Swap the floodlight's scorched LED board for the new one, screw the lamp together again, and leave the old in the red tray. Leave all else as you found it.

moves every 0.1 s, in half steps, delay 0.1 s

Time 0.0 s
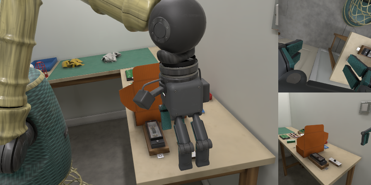C525 R514573336501600500484500599112e428482413

hold
R500496500
R500490500e500490500
R498480501e500480500
R498472501e501470502
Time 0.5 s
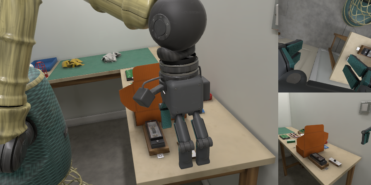C525 R514571336501600500485500599112e428480413

R500462503e500462500
R501454502e499458498
R500448500e497458500
R500454500e498460501
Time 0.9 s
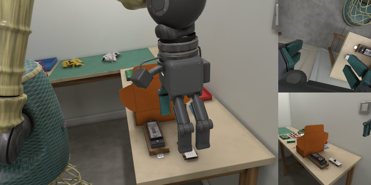C525 R514563337501600500485500599112e428473413

R498460501e500460500
R498458501e500458500
R500456500e500458500
R500460500e500460500
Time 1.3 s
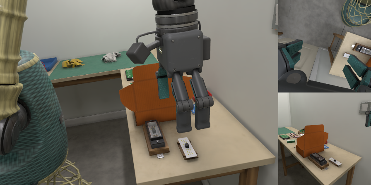C525 R514551336501600500484500599112e427462413

R500462500e500460500
R500462500e500460500
R498458501e500460500
R498460501e500460500
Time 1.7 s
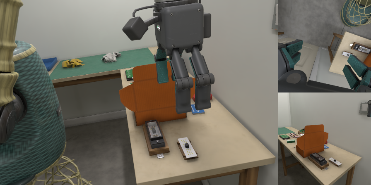C525 R514544336501600500485500599112e427455413

R500460500e500460500
R500462500e500460500
R501460502e500460500
R500458503e500460500
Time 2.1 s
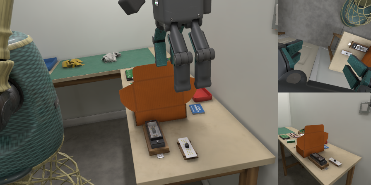C525 R514535336501600500485500599112e427446413

R498460501e500460500
R500462500e500460500
R500460500e500460500
R500460500e500460500
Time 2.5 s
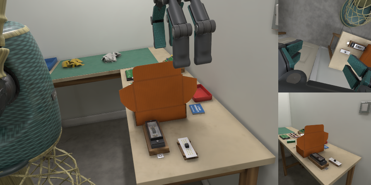C525 R514526336501600500485500599112e427437413

R498460501e500460500
R498460501e500460500
R500462500e500460500
R500468500e503462500
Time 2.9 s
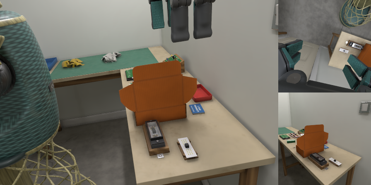C525 R514517336501600500485500599112e427428413

R498478501e504470502
R500488503e503484500
R501496502
hold
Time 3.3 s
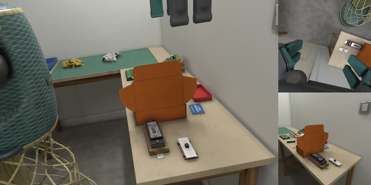C525 R514514337501600500485500599112e428422413

hold
hold
R503502513500500500460
R508506529501500502460
R518512555501500502460e488496504
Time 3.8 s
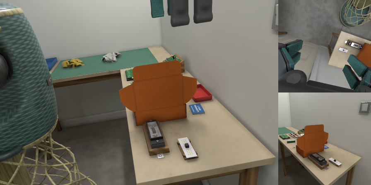C525 R514514337501600500485500599109e428422414

R525520577500500500460e474488493
R530524596e478494505
R536526610500502500500e484496505
R539528617e489498506
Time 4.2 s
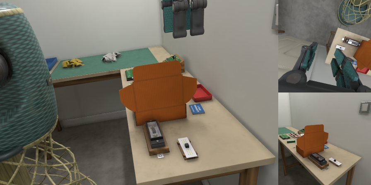C525 R519518353500600500485500599049e425421415

R538530615502502499500e497500505
R537530614e500500497
R537528614e507502499
R532530615e509502495
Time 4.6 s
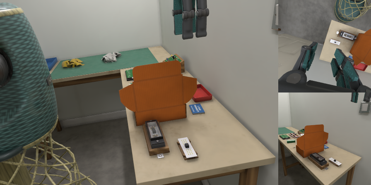C525 R528525379500600499486501599049e424421417

R528530619502502499500e510498484
R519528620e511498479
R512528621e514498479
R504528622e515500483
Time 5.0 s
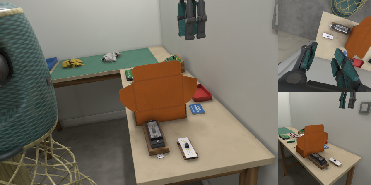C525 R534533408500600499487501599049e427422415

R497526622e516502488
R489526621e516504488
R482526619e518504488
R478526620e521506488
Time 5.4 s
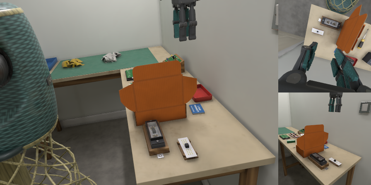C525 R533538432500600499487501599049e429423414

R478526620e527510492
R476530618e534514498
R477536615e536518510
R477550610e544526514
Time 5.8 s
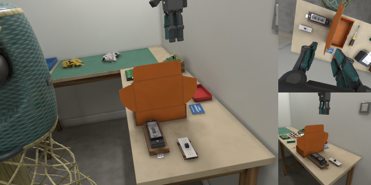C525 R528545458500600499487501599049e435425414

R478562601e554532513
R480570590e553536522
R481578582e554540529
R482588573e553546535
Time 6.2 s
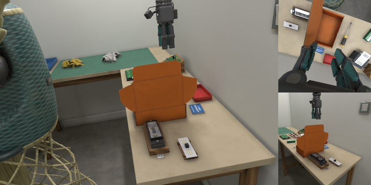C525 R523558481500600499487501599049e445432419

R484592566e554552533
R486596562e554556533
R486598560e559560530
R486598560e565566525
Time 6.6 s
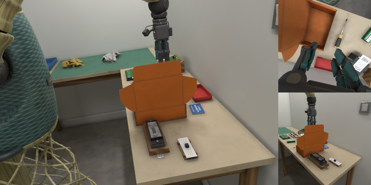C525 R519578496500600499487501599049e457443428

R484598561e565574525
R485598558e561578526
R486596557e565586518
R489592547e560584514
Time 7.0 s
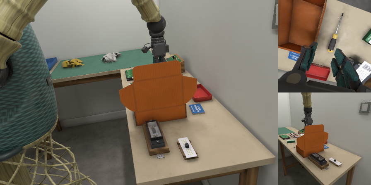C525 R515599510500600499487501599049e471459434

R492586532e551578510
R497564515502502499500e535554505
R498538504
R500516500
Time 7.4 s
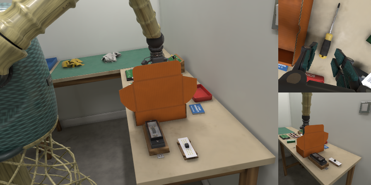C525 R513617517500600500488500599049e482476437

hold
hold
hold
R501512502e515518493
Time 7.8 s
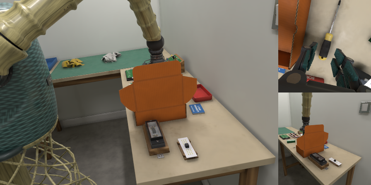C525 R513620517500600500488500599049e482477438

R502528503e527534489
R505542503e523538500
R507546502
R502546503
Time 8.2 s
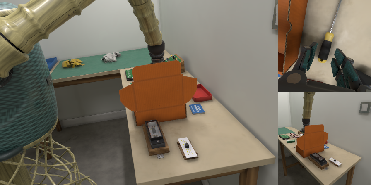C525 R514628518500600500488500599049e487485438

R500540503e515534503
R500530500e519532492
R502520499e514522492
hold
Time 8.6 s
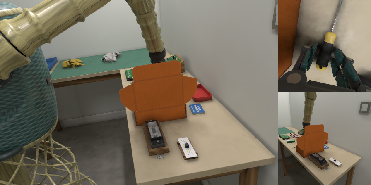C525 R515634518500600500488500599049e489490438

hold
hold
R499500498500500500476
hold
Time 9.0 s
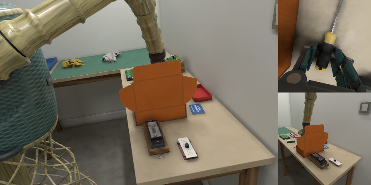C525 R515635518500600500488500599049e490491437

R500500500
hold
hold
R500500500500500500492
hold
